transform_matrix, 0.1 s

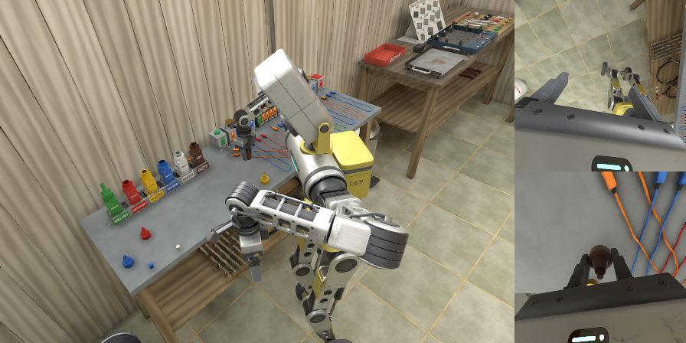R 229 -467 75, 0 0 -100, -67 -74 0, 39. L 303 317 360, 0 0 -100, 0 -100 0, 110. Base. Camera 315 844 1095, -7 -75 -65, -98 17 -9
right matrix: 0.740 -0.672 -0.004 0.229 -0.672 -0.740 0.001 -0.467 -0.003 0.002 -1.000 0.075; gripper: 0.039
left matrix: 1.000 0.000 0.000 0.303 0.000 -1.000 0.000 0.317 0.000 0.000 -1.000 0.360; gripper: 0.110
base: 0.000 0.000 0.000

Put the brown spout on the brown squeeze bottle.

right matrix: 0.915 -0.402 -0.004 0.260 -0.402 -0.915 0.000 -0.474 -0.003 0.002 -1.000 0.100; gripper: 0.031
